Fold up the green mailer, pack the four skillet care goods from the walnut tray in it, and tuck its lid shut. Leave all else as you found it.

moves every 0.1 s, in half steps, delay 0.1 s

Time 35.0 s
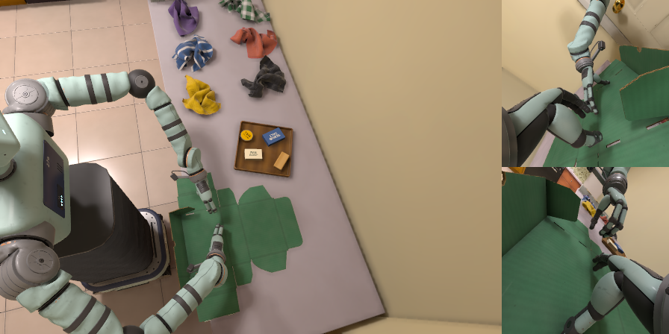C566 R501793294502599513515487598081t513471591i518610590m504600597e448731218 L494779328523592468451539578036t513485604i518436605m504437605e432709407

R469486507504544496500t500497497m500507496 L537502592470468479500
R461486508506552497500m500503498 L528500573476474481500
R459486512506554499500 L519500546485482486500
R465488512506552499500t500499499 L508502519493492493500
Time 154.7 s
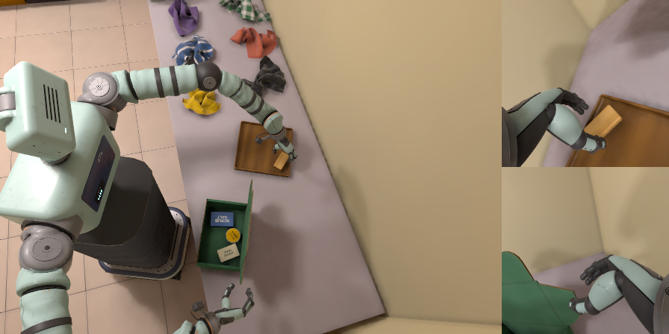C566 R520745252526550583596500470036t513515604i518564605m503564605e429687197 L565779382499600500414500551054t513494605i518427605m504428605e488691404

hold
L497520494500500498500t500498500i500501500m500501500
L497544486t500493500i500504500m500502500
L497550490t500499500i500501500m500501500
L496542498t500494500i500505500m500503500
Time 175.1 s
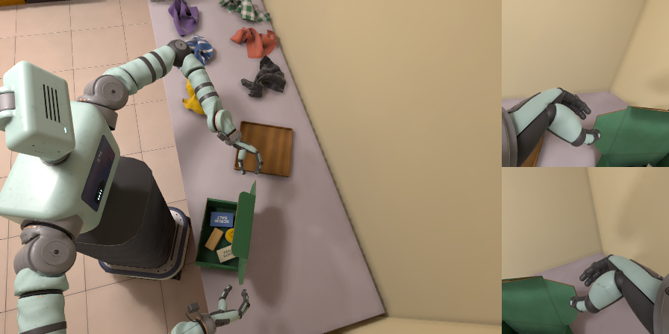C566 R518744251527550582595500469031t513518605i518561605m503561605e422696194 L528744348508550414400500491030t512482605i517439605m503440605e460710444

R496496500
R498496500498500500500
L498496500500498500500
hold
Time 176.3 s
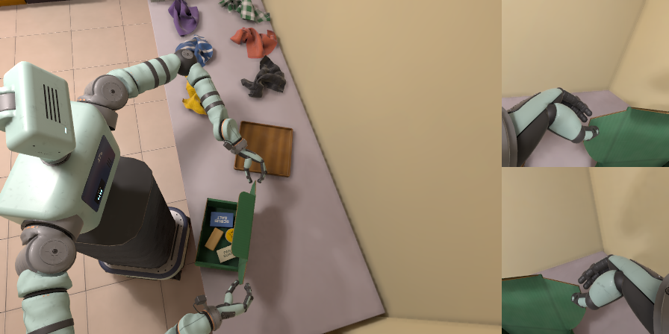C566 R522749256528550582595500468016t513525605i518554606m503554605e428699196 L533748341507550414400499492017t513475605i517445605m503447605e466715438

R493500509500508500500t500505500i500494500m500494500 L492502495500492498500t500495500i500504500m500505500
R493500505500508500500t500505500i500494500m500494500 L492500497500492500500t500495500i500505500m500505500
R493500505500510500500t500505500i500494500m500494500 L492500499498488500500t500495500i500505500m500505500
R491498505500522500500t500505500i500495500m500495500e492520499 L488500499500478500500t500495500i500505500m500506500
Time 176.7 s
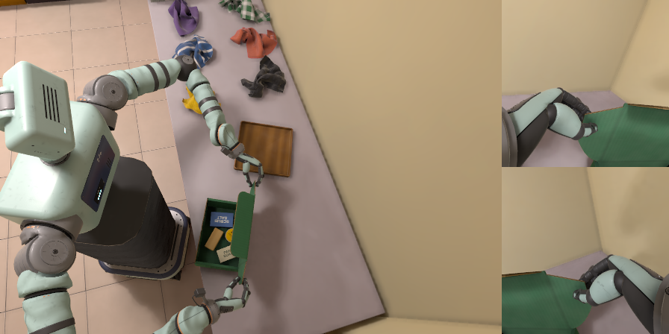C566 R521750258532550580593500463004t513530605i518547606m503547606e428701196 L532750339511550414401500487006t513470605i517450605m503452606e466720436

R487496507500532500500t500502499i500497499m500498499e486536499 L486498499500468500500t500495500i500505500m500500499
R483498508500536500500t501513495i499491496m501495497e486548501 L482496498500462500500t500500499i500505500
R483498508500540500500t503525488i498484492m501491494e491558507 L480496496500460500500t501488496i500507497m501507497e482580458
R483496510500540500500t504531483i498480489m501488493e495568514 L481496494500460498500t503477489i499514493m501513495e472600439
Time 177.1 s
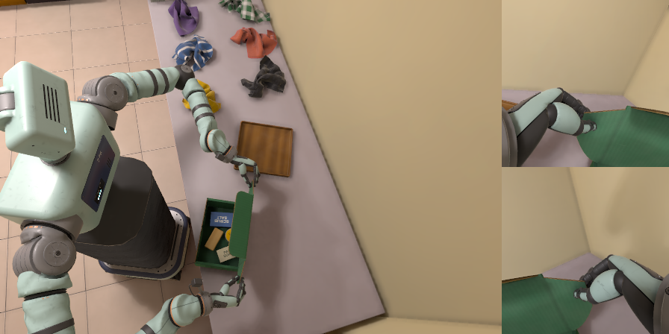C566 R520750259548550572583500444000t513532605i518543606m503545606e425707196 L530750338529550419406500466002t512468605i518454606m503452606e463731433

R483496512500540498500e498582520 L481496492500460498500t505468482i498518489m501515493e464606422
R480496516500540498500t505529484m499487493e501596532 L477496490498460500500t506470483e457604407
R478496520500540498500t506528484m497487492e503612549 L473494487498460500500e449596390
R477496526500540498500e503626569 L470494483500460498500m501515491e443586375
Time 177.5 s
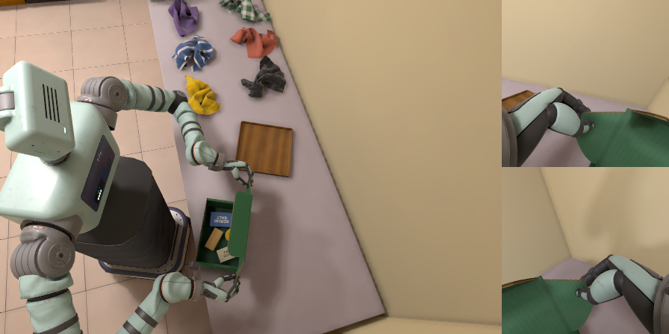C566 R517750260567550554563500422000t511534604i517543605m508545606e424724200 L526750338552550431420500440000t511464603i518456605m503454607e455752417

R475496530500538498500e503630591 L466496478500462498500t507473485m501516491e441568373
R470500533500534498500e498620600 L462500476500466500500e447544390
R466504535500530500500e491600604 L458502476500470500500e453528409
R468508535500526500500e486582599 L459506474500476500500e459518427
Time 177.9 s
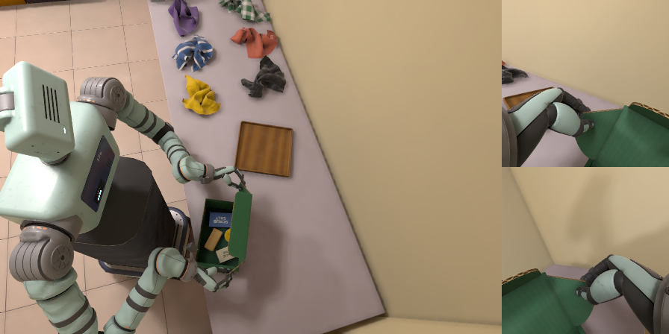C566 R511750265580550534539500408000t512535603i517544605m506545605e423750217 L520750335569550448440500420000t512464603i519455605m503454606e443767392

R468510537500522498500e480566594 L461508472500480500500
R470512535500518498500e475552584 L463510472500484500500
R472516533500514500500e472540573 L465514474500488500500
R473520531500508500500e468530559 L466520478500492500500t505471484m501512493
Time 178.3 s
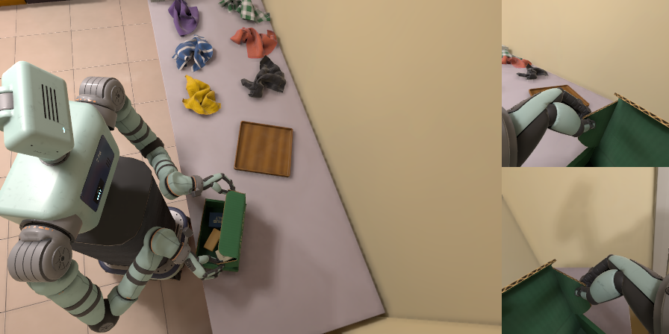C566 R505752271585550520523500403000t513534604i517543605m506544605e419765237 L512752330577550461455500411000t513465604i519456605m503456606e434770379

R473524527502504500500e463524544 L466524480500496500500
R474530521502502500500e458518532 L467528487
R474534517e456512521 L471532491
R477536512e455508511 L474534495t502471484i497521489
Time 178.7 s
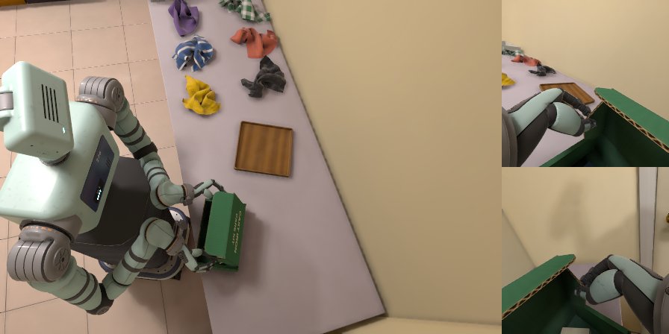C566 R499757275586550515517500401000t515534604i517544606m506544605e411771247 L505757327580550465460501408000t516465604i519454605m501457605e428772377

R479536506e453504507 L478536502
R482538500e453502503 L481538504
R484536498e460500502 L485536506
R490522499 L491522505
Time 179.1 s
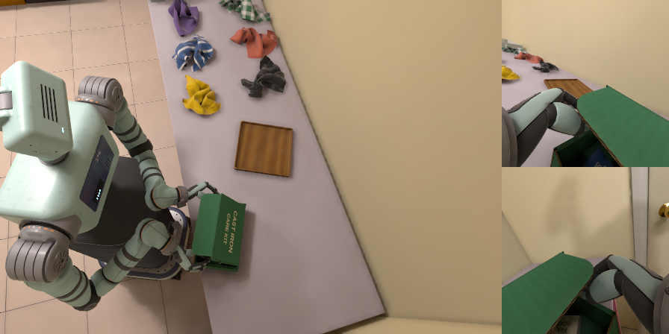C566 R494765276586549515517500401000t516534604i517544606m506543605e400772249 L500765328580550465460501408000t516465604i518455605m501458605e423773381

Lt500471484i498520490
hold
hold
Rt500515494i500489495m499494497e495502508
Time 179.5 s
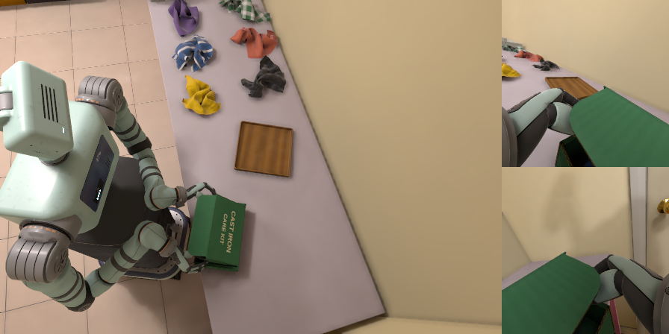C566 R492768276586549515517500402000t516534604i517544605m506543605e397772249 L499768329579550465459501409000t515466604i518455605m501457605e422773383

R500496502t500501500i500499500m500499500
R498496502t500499500i499501500m500501500e491502513
R498496502t500499500i499501500m501502500e488502517
R498496502t500499499i499502499m501503499e488502515 Lt499471484
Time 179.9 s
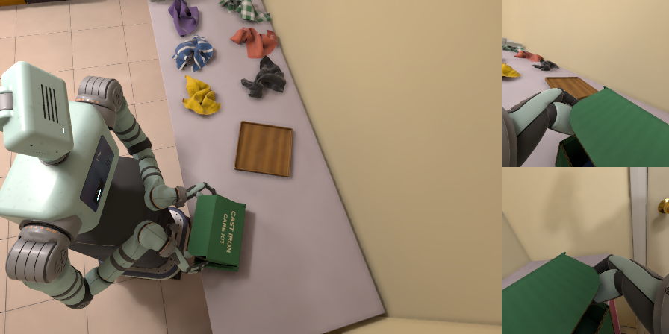C566 R492768276585550516518500402001t516532605i517546606m506544605e396772251 L499768329579550465459501409000t515466604i518455605m501457605e422773383

R496496502t500498500m501503500e491502513
Rt499492500i500509499m500510500e491502511
R494494499t498486500i500516498m500512500
R478482496t498483500i500522498m498516500e472498517
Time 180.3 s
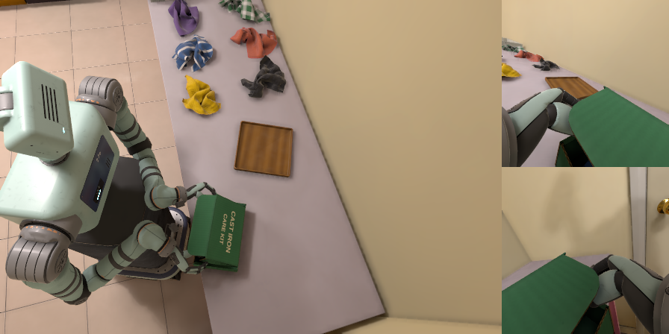C566 R491767276585550516518500402012t515527604i517552605m506552605e393773253 L499768329579550465459501409000t515466604i518455605m501457605e422773383

R463476492t498481500i500519500m499514501e454496519
R465478484498494504500t499487500i500510501m499513500e460492494 Lt498471484m503511494
R478486476497486506500t499493500m498508500e478490463
R494496461495476510500e487484432 L500500498
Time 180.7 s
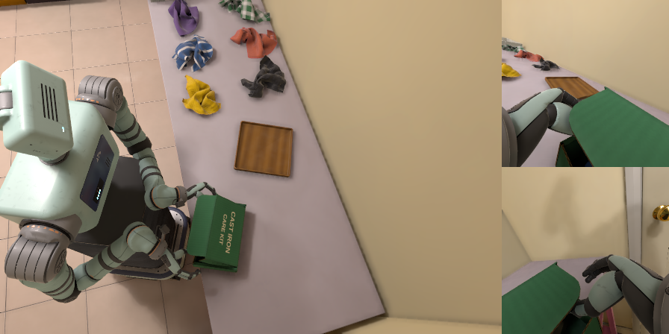C566 R485763273584552518522500402050t513508604i517573605m505569605e386772255 L499767329579550465459500409000t515466604i518456605m503457605e422773383

R505502452492468515500e498472405 Lm501510494
R511496451488458517500e512454383
R517486456482450518500e524438368
R519474468478448518500e539426373
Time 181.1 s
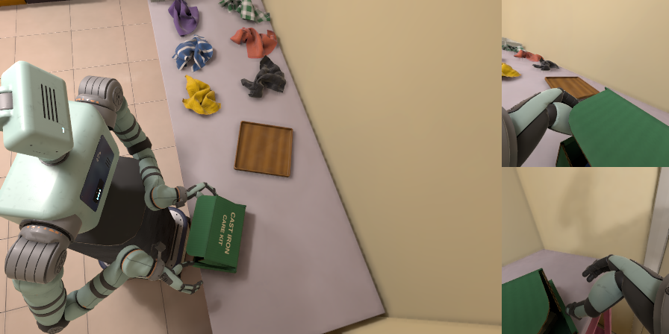C566 R486764264570562536548497412053t513506604i517572605m503572605e385765235 L499768329579550465459500409000t514466604i518456605m504456605e422773383

R520464480474448515500e552414387
R523458494472450513500e560410404
R523454508471450511500
R522452522467450507500 Lt498471483m500510495
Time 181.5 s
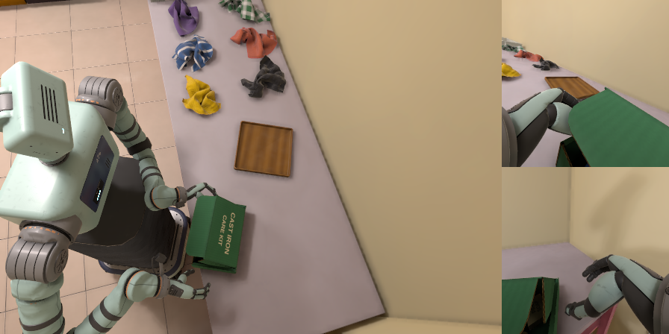C566 R490757260545577544579488439053t513506604i517572605m503572605e396747209 L499768328579550465459500409000t514466604i518456605m505456605e422773383

R520454536468452503500
R517462552470456499500
R513466568472460495500 Li499518490m498508496
R507468589475460489500
